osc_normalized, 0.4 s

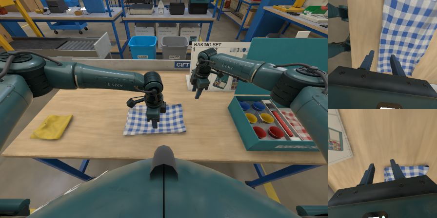R 615 -175 106, 8 2 -100, -99 -15 -8, 45. L 429 37 103, 2 0 -100, 100 -5 2, 46. Base. Head 0 49. Camera 107 0 552, 66 0 -75, 0 -100 0

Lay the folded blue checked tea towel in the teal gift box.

[0.001, 0.028, -0.015, -0.034, 0.007, 0.431, 0.13, -0.053, -0.120, -0.012, 0.014, -0.024, -0.445, 0.17, 0.000, 0.000, 0.000, 0.000, 0.000]
